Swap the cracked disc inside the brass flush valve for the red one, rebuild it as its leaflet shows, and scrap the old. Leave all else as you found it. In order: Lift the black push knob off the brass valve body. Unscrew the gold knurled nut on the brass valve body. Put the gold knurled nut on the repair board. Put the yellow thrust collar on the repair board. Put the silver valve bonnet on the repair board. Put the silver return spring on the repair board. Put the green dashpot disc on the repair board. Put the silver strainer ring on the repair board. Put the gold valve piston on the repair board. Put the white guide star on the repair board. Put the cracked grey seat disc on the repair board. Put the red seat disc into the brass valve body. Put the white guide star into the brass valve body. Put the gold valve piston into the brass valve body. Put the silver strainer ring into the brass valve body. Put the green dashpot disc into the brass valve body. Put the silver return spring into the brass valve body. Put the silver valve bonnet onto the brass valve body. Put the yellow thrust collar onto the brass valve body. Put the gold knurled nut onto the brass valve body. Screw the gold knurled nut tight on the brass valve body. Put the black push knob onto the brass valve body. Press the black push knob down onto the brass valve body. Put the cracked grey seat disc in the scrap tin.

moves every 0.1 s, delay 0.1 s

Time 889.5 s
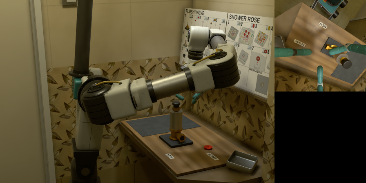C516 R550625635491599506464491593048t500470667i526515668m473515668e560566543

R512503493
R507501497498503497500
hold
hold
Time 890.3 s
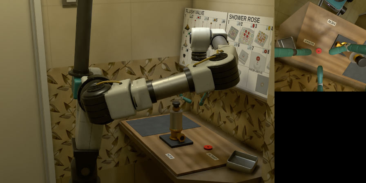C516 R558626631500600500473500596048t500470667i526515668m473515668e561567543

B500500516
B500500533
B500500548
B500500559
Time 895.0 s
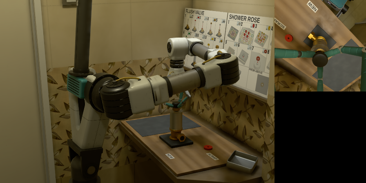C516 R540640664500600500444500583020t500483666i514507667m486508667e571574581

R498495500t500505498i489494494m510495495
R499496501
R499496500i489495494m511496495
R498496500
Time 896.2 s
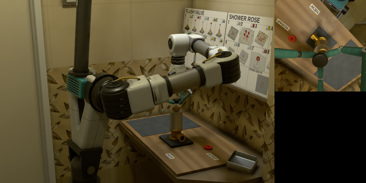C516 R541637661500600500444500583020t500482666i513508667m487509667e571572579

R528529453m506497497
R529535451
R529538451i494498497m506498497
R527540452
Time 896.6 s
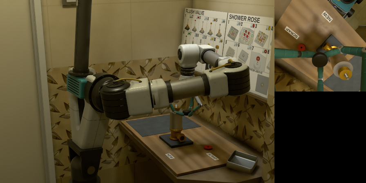C516 R550647645500600500444499583021t500481666i513508667m486508667e576578562

R526543453t500502499
R526545455
R525547457m505497497e497521450
R522549461
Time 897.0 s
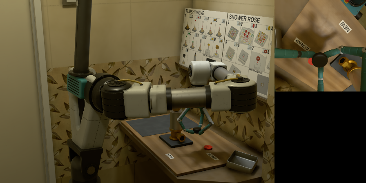C516 R559661629499600500444499583021t500481666i513508667m487509667e576586544

R518548467
R512543478
R506534488
R502523495
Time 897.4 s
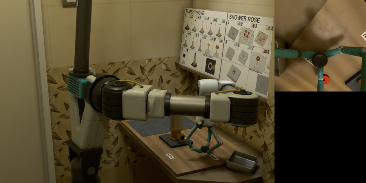C516 R565676619499600500444499583021t500481666i513508667m487508667e574593532

R500514499
R499507500
Rt500502500i496499498m504498498
R499501500t500501500i498499500m501499500
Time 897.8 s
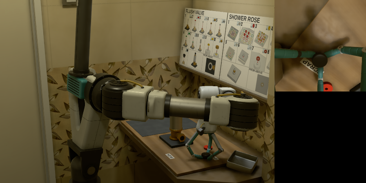C516 R566682618500600500444500583021t500481666i513508667m487508667e574596531

Rt500499500i501500500m499500500
Rt500498500i501501500m499501500
Rt500497500i502501500m499501500
Rt500497500i502502500m498501500
Rt500493501i507504500m493504500
Rt500487506i513508501m487507501
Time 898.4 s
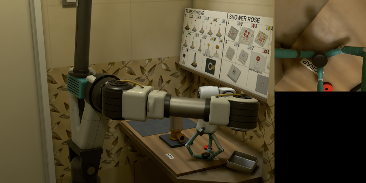C516 R566683618500600500444500583024t500479666i515508667m485509667e574596531

Rt500486507i514508501m487507501
Rt500487507
R499502499t500487507i501500500m499500500
Rt500487506i497498500m503498500
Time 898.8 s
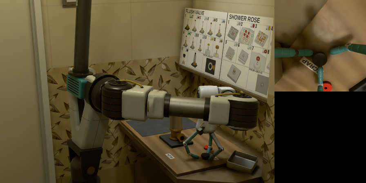C516 R565682618500600500444500583050t500472669i529517668m472516668e574596531

Rt500487506
Rt500487506
Rt500486506
hold
hold
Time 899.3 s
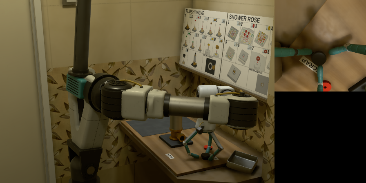C516 R565681619501600500444501583047t500470671i526515668m475515667e574596531

R501503497t500486505
R501500498
R500494498
R499485499t500498499i498499500m502499500
R497471503501501501500t500505498i498499499m502499499
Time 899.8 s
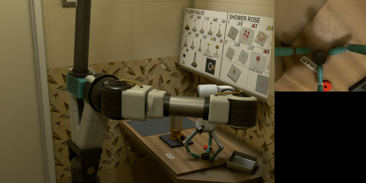C516 R565681618500600499444501583052t500463673i526515668m475515667e574595531

R493456511501502500500t500512496i495497498m505497498
R486448521500503500500t500512495i493496497m507496497e503476519
R479446531500503500500t500505497i500500501m499500501
R475448538500503500500t500500498i500500501m500500501
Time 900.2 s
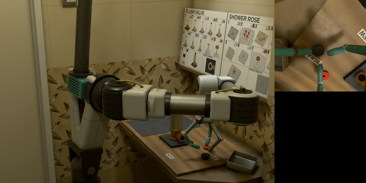C516 R565672620500600500445500584041t500470671i522513666m478513666e575591533

R472451542500503500500i504502502m496503502
R471454545500503500500
R471456547500504500500
R469459548500504500500
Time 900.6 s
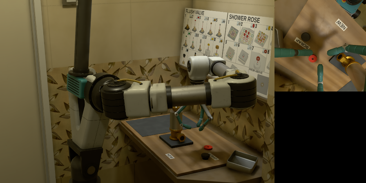C516 R557655632500600500448500586040t500473668i522513667m478513667e576582548

R469461549500504500500
R468464549500503500500
R469468548500503500500e486479551
R472478542500503500500
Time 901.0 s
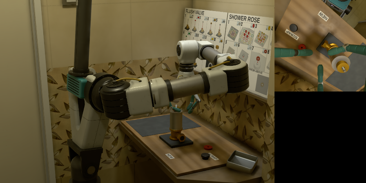C516 R547640651500600500453500588042t500473668i523513667m477514667e574575567

R478489533
R486505521
R493519510
R497526503
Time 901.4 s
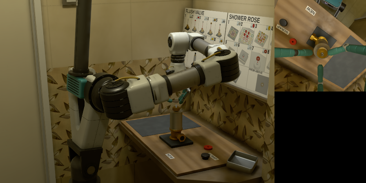C516 R540635663500600499455501589042t500473668i523513667m477514667e571571581

R498525501
R498516500
hold
hold
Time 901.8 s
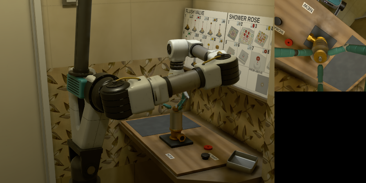C516 R540643664500600500455500589042t500473668i523513667m477514667e571575581

hold
R499500501
hold
Rt500505500i496498500m504497500
hold
Rt500505500i496498500m504497500
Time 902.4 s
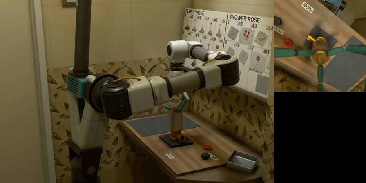C516 R540644664500600500455500589040t500474668i523513667m477513667e571576581

Rt500505500i496498500m504498500
Rt500505500i496498500m504498500
Rt500500499i496498500m504498500
Rt500503498i497498499m503498499
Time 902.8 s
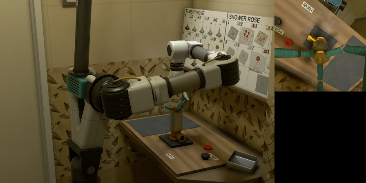C516 R540644664500600500455500589028t500480668i518510668m483510668e571576581

Rt500510494i490494494m510494494
Rt500516491i484491490m516491490
Rt500517490i482490488m518490488
R498498500500495500500t500511494i487492492m513492492
R498498500500486500500t500510495i487492493m513493493
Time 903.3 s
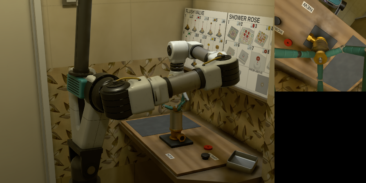C516 R540644664500600500455500589025t500481666i517510667m484510667e571576581

R498498500500475500500
R498498500500467499500
R498498500500469499500
R498498500500479499500
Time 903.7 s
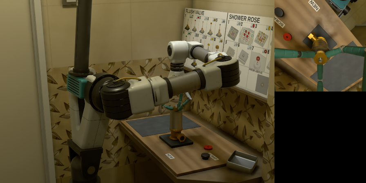C516 R540644664499600500436499577026t500481666i516510667m483509667e572577581

hold
hold
hold
hold
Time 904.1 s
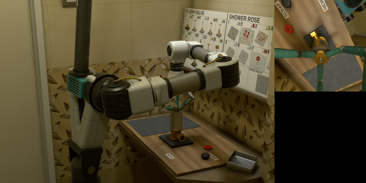C516 R540644664500600500423500564026t500481666i516510667m483509667e572577581

R498498500500478500500
R498498500500456500500t500510496i488492493
R498498500500440500500
R498498500500434500500t500512495i486491491m515493491
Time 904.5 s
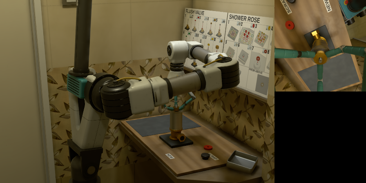C516 R540644664500600500412499547026t500481666i516510667m483509667e572578581

R498498500500432499500t500510495i488492492m514494492
R498498500500432499500t500511494i486491491m515493491
R498498500500432499500t500512494i484490490m517492490
R498498500500432500500t500513494
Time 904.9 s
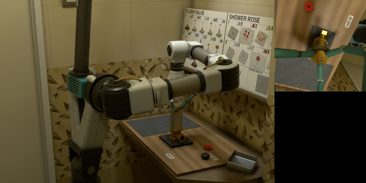C516 R540644664499600500401500483026t500481666i516510667m483509667e572580582

R499498500500431500500
R499498500500431500500
R499498500501432500500i484489490
R499498500501432500500e501502498
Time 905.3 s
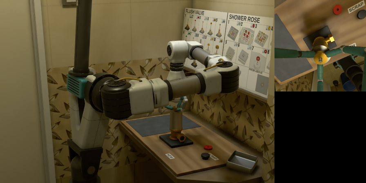C516 R540644664500600500450499413025t500482666i516510667m483510667e572582582

R499498500501432500500
R499498500500431499500
R499498500500431500500
R499498500500432500500
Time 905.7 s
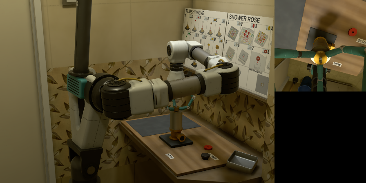C516 R539644664500600500526500403025t500482667i516510667m483510667e572582582

R499498500500432500500
R499498500500432500500t500512494m518491489
R499498501500431500500
R499498501500431500500
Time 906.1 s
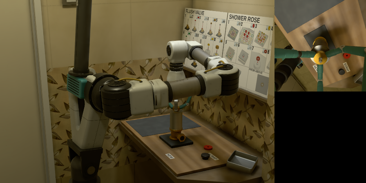C516 R540644664500600500586500450025t500482667i517510667m483509667e572584583

R499498501500432500500t500511495i485490491m516493490
R499498501500432500500t500512494i484489490m518492489
R499498501500432500500
R499497501500431500500
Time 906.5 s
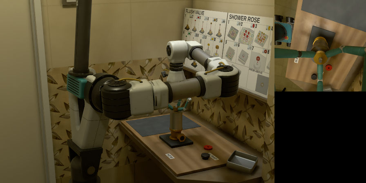C516 R540644664501600500597499525025t500481667i516510667m483509667e572585583

R498497501500431500500
R498497501500431500500
R498496501500432500500
R498496501499435500500
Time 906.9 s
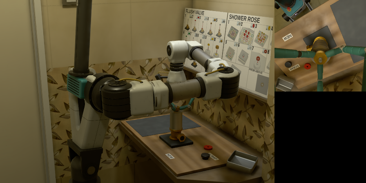C516 R540644664500600501559499581025t500481667i517510667m483509667e572586583

R498496501499453500500
hold
R498496500
hold
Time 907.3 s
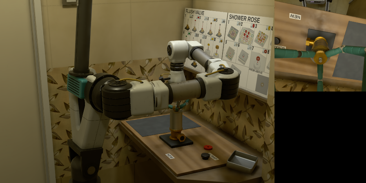C516 R540644664500600500494500600025t500481667i517510667m484509667e572587583

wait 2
Rt500506497i491494495m510496495
Rt500499500i499500500m501500500
Ri501500500m499500500
Rt500499500i502501500m498501500
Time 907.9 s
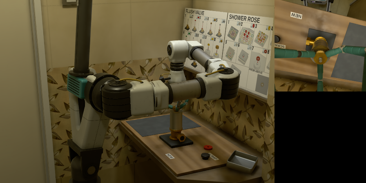C516 R540644664500600500492500600026t500480667i517510667m483510667e572587583

Rt500499499
Rt500498499i502501499m498501499
Rt500497499m498501499
Rt500498500i502501500
R499499500500512500500
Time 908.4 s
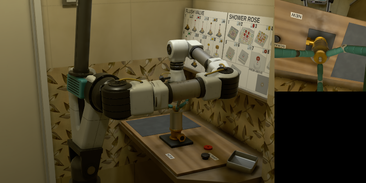C516 R540643664500600500492500600034t500477666i520511667m480511667e572587583

R499499500500534500500t500500501m499501501e501497497
R499499500500555500500
R498499500500567500500
R498500500500571500500t500499500
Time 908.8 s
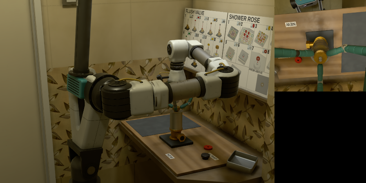C516 R540643664500600500532500595035t500476667i521512667m479512668e572586583

R498500501500573500500
R498500501500573500500
R498499501500573500500
R498499500500573500500
